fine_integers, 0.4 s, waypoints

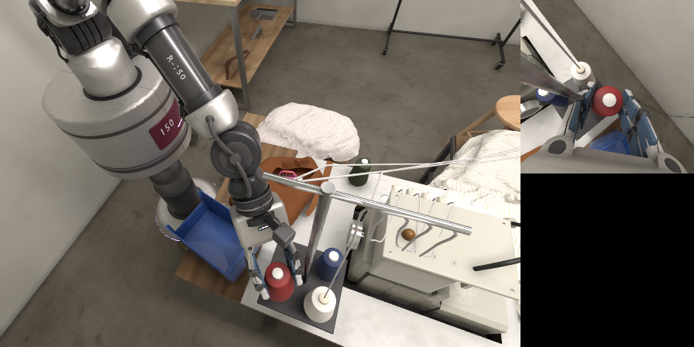R 617 -315 300, 36 -41 -84, -75 -66 0, 52. Camera 667 -420 810, -26 50 -83, 93 36 -8
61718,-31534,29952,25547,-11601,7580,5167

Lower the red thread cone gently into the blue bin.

57123,-29809,30898,24437,-13725,6897,4254
